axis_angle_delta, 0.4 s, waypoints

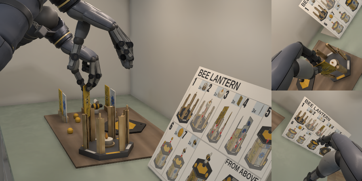R 554 -279 314, 0 0 -100, 100 0 0, 96, tips 15 -12 123, 21 106 124, 4 106 125, -13 107 122, -28 104 102. L 571 38 197, 5 0 -100, -92 38 -5, 0, tips 15 -41 124, 24 -53 126, 6 -55 125, -10 -42 56, -22 -42 51. Camera 386 -1223 470, 25 94 -22, 97 -26 -1

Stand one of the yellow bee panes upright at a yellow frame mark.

right position: 0.0 0.0 0.0
left position: 0.1 0.0 -5.6; thumb: 0.3 -1.2 -0.4; index: -0.2 0.8 -0.3; middle: 0.0 0.5 -0.2; ring: 0.0 0.0 0.0; little: 0.1 0.1 0.1
